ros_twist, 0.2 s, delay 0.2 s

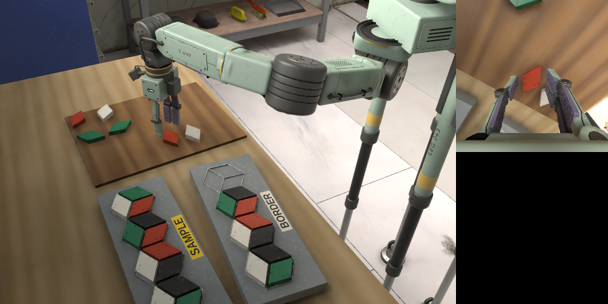R 731 -98 58, 0 0 -100, -64 -77 0, 50. Camera 785 835 712, -17 -76 -63, -97 23 0

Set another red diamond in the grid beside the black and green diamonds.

twist: {linear: {x: 0.001, y: 0.000, z: -0.046}, angular: {x: 0.00, y: 0.00, z: 0.00}}
gripper: {position: 0.050}
